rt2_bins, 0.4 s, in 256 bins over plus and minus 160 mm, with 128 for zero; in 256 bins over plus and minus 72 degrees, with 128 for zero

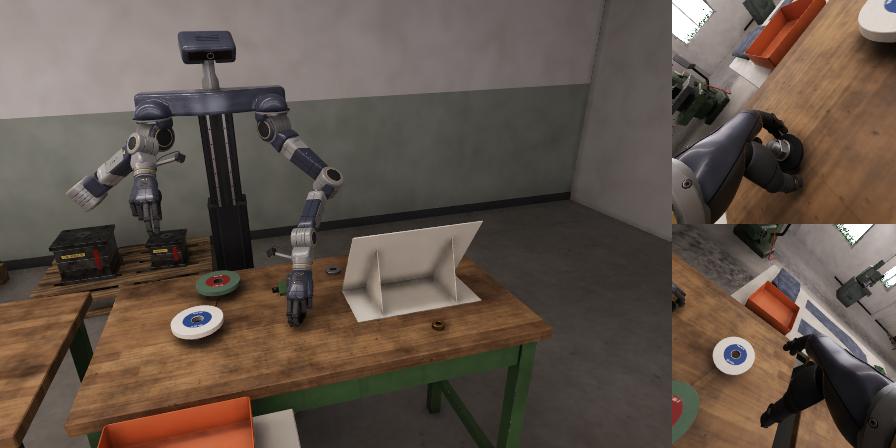R 473 -192 320, 0 0 -100, 100 0 0, 96, tips 15 -12 123, 24 105 124, 6 106 125, -10 40 66, -21 39 60. L 608 180 22, 0 1 -100, -94 35 0, 68, tips 15 -5 125, 24 -88 125, 7 -88 126, -10 -40 66, -22 -39 60. Base. Camera 1738 47 782, -90 21 -38, 24 97 -3

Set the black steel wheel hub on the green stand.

0 128 128 128 128 128 128 0 128 128 128 128 128 128 128 128 128 128 128 128 128 128 128 127 128 131 128 128 128 80 128 131 128 128 127 128 128 126 129 128 128 129 128 128 128 128 128 128
